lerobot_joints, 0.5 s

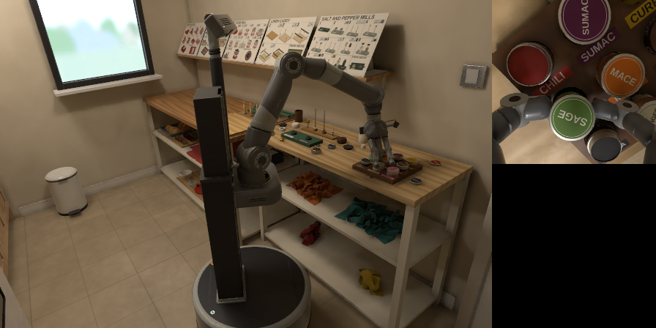R joints -29 24 -22 98 -15 63 90, 624 78 35, 12 -11 -99, -17 -98 9, 39, tips 0 -34 157, 30 126 155, 0 28 160, -30 126 155. Torso joints 565. Base. Camera 3 -1243 675, 2 91 -42, 100 -5 -8
{"j1.pos": -29.2, "j2.pos": 23.6, "j3.pos": -22.4, "j4.pos": 98.3, "j5.pos": -15.1, "j6.pos": 63.0, "j7.pos": 90.4, "grip.pos": 25, "thumb_x.pos": 0.0, "thumb_y.pos": -34.3, "thumb_z.pos": 157.2, "index_x.pos": 30.3, "index_y.pos": 126.4, "index_z.pos": 155.4, "middle_x.pos": 0.0, "middle_y.pos": 27.7, "middle_z.pos": 160.4, "ring_x.pos": -30.3, "ring_y.pos": 125.8, "ring_z.pos": 155.1, "t1.pos": 565.4, "forward.pos": 0.0, "left.pos": 0.0, "turn_left.pos": 0.0}

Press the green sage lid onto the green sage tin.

{"j1.pos": -29.5, "j2.pos": 24.9, "j3.pos": -22.6, "j4.pos": 97.3, "j5.pos": -15.5, "j6.pos": 64.5, "j7.pos": 91.2, "grip.pos": 16, "thumb_x.pos": 0.0, "thumb_y.pos": -28.0, "thumb_z.pos": 155.5, "index_x.pos": 30.3, "index_y.pos": 126.3, "index_z.pos": 155.5, "middle_x.pos": 0.0, "middle_y.pos": 16.5, "middle_z.pos": 156.6, "ring_x.pos": -30.3, "ring_y.pos": 125.5, "ring_z.pos": 155.3, "t1.pos": 565.3, "forward.pos": 0.0, "left.pos": 0.0, "turn_left.pos": 0.0}
